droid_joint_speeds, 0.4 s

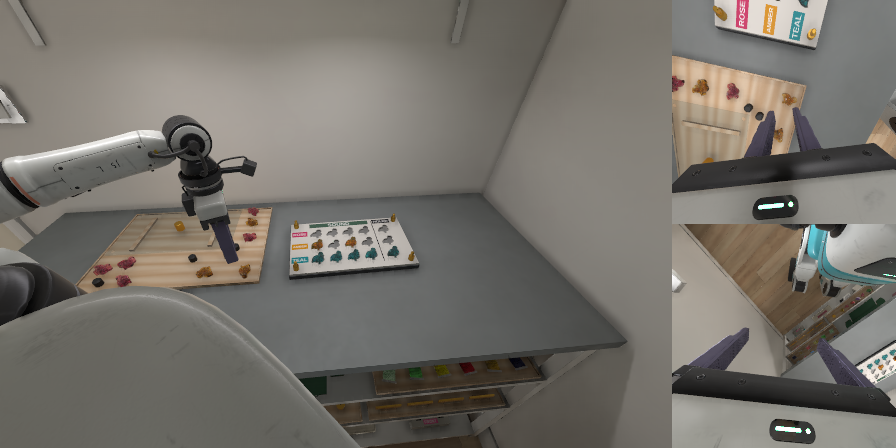R joints -8 136 51 107 -33 103 -131, 292 -231 383, 0 0 -100, 0 100 0, 128. L joints 98 110 -95 119 -91 94 -12, 266 512 76, 0 0 -100, -36 -93 0, 33. Torso joints 324. Base. Head 43 39. Camera 132 58 485, 57 53 -63, 68 -73 0

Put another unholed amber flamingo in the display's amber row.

[0.00, 0.00, 0.00, 0.00, 0.00, 0.00, 0.00, 0.00, -0.03, 0.37, -0.11, -0.07, -0.12, -0.13, -0.72, 0.74, 0.000, 0.000, 0.000, 0.000, 0.00, 0.00]
